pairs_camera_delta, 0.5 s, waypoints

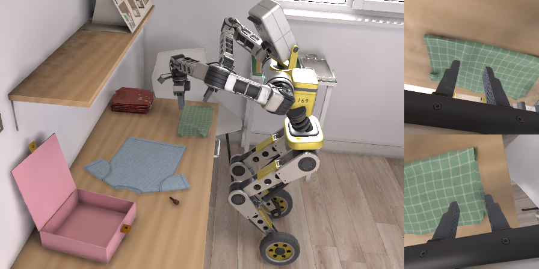R 18 -185 2083, -46 74 49, 8 -51 85, 41. L -94 -137 1920, 4 86 51, 9 -51 85, 38. Base. Camera 1002, 6 -85 -53

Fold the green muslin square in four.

R: position x=+16 y=+8 z=+20 rotation rx=+0.8 ry=-3.1 rz=+5.0 | L: position x=+12 y=-48 z=+171 rotation rx=+0.1 ry=-0.1 rz=+0.2
